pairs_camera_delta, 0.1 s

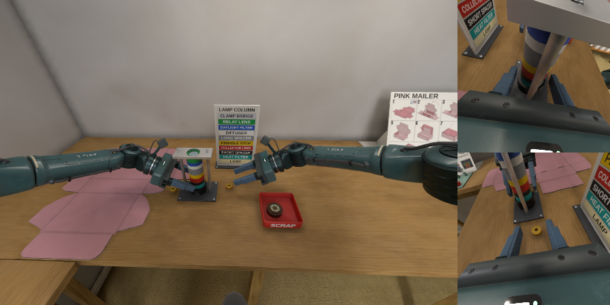R 31 81 580, -89 36 27, 3 -56 83, 46. L -119 92 568, 89 39 24, -2 56 -83, 62. Base. Camera 450, 0 -83 -56

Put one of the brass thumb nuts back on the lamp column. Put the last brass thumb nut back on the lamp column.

R: position x=+0 y=+0 z=+0 | L: position x=-38 y=-1 z=+0 grip=-2 | base forward=+0 left=+0 turn_left=+0.0
